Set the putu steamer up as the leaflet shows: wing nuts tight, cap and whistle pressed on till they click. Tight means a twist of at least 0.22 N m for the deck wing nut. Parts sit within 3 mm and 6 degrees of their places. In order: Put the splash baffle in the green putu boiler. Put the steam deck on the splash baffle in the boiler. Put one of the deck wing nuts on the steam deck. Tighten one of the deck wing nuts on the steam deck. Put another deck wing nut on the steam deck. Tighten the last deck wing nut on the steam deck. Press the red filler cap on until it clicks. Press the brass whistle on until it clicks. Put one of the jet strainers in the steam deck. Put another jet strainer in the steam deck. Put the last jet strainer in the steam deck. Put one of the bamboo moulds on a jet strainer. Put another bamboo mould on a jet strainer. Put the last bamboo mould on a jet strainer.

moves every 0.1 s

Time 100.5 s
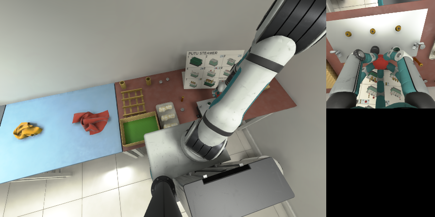C564 R594686363499600501429499571031t500476646i523492646m514519646r486519646l477493646e564538316

B499533500
B499524500
B499514500
hold
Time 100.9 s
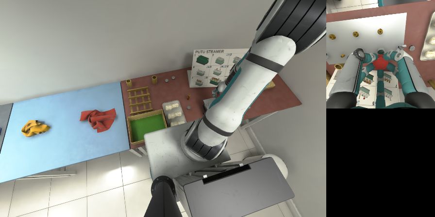C564 R594686363499600501429499571031t500476646i523492646m514519646r486519646l477493646e564538317

hold
hold
hold
hold
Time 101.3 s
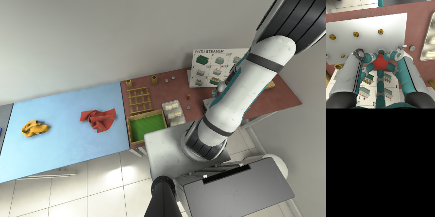C564 R593687363499600501429499571031t500476646i523492646m514519646r486519646l477493646e563538316

hold
hold
Ri468511477r518474479
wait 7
R499505501496500498500
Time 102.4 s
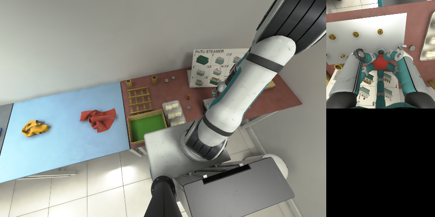C564 R593687363499600501429499571031t500476646i523493646m514519646r486519646l477493646e563538316

R498511502493500497500
R497516502494500497500
R498517501496500498500
R499515500498500499500
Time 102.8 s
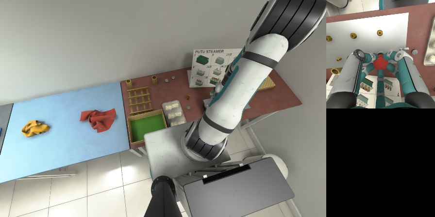C564 R593693363503600493429507570031t500476646i523493646m514519646r486519646l477493646e564543323

R500511499499500500500
R500508500498500499500
R500506500497500498500
R500504498
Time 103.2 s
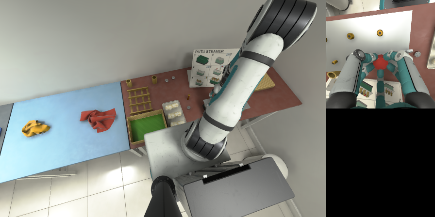C564 R593697364504599489430511570031t500476646i523493646m514519646r486519646l477493646e565546327

R501502495i467510477m483472480l530509481
R502501494503500502500
R502502495506500503500
R502502495508500504500
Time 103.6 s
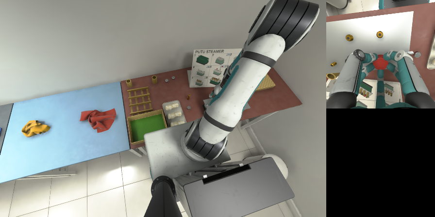C564 R593698362502600493429507571032t500476646i523492646m514519646r486519646l477493646e567546326

R502502496508500504500
R501501497505500502500
R501500498
hold
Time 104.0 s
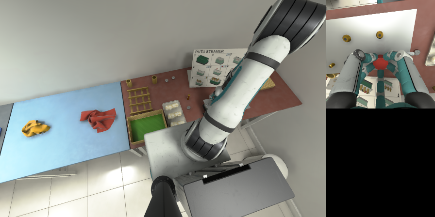C564 R593699362498600500429499571032t500476646i523492646m514519646r486519646l477493646e569545324

hold
R500502499
R500504499
R500505499
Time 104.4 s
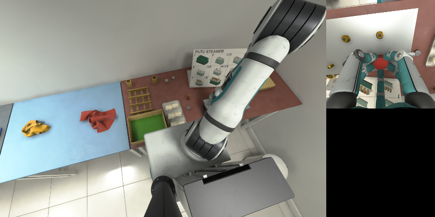C564 R593700362499600500429499571031t500476646i523492646m514519646r486519646l477493646e569546325

R500505499
R500507499
R500508499
R500508499t500523487i469511479m480473479r518474480l532510479
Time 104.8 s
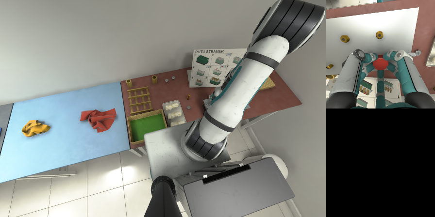C564 R593700363499600500429499571031t500476646i523492646m514519646r486519645l477493646e569546326

R500508499
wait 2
R500502499
R500497499
R500497499
